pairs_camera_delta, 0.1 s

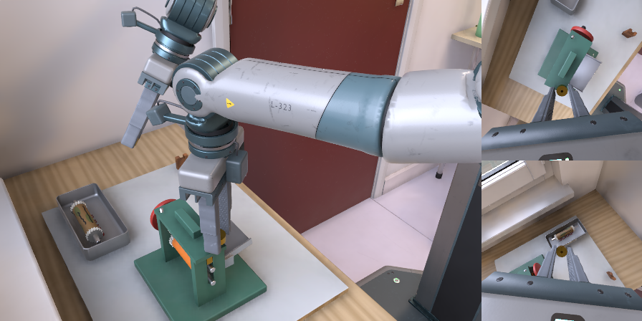R -201 -45 848, -46 81 35, 2 -39 92, 27. L -35 116 709, 1 82 58, 32 -55 77, 34. Base. Camera 1428, -1 -82 -58

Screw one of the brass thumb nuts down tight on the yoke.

R: position x=+0 y=+0 z=+0 grip=-4 | L: position x=+0 y=+0 z=+0 rotation rx=-0.4 ry=-30.6 rz=-21.6 | base forward=+0 left=+0 turn_left=+0.0
